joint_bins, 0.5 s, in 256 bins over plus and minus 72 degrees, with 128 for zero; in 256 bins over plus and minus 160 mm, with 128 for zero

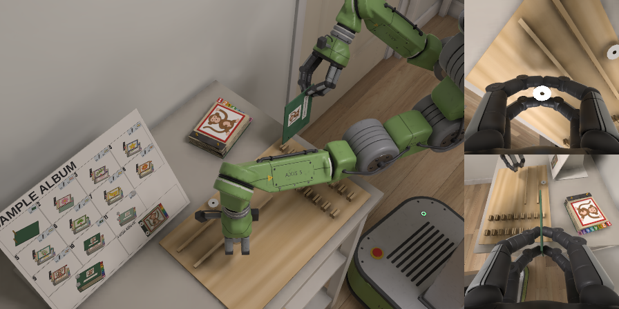R joints -41 39 -13 100 78 -119 90, 419 294 176, -11 70 -70, 99 11 -4, 0, tips 18 -6 145, 18 6 146, -18 7 146, -18 -5 145. L joints 71 11 63 28 44 -127 117, 247 682 63, 0 1 -100, 80 -61 -1, 0, tips 18 8 130, 18 -4 130, -18 -7 130, -18 5 130. Torso joints 682. Base. Camera -231 1064 1236, 47 -37 -80, -63 -78 -1

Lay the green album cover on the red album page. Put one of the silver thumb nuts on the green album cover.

138 128 126 122 132 141 129 0 128 128 128 128 128 128 128 128 128 128 128 128 108 129 135 127 135 117 135 0 128 127 128 128 129 127 128 130 128 128 127 127 128 128 128 128
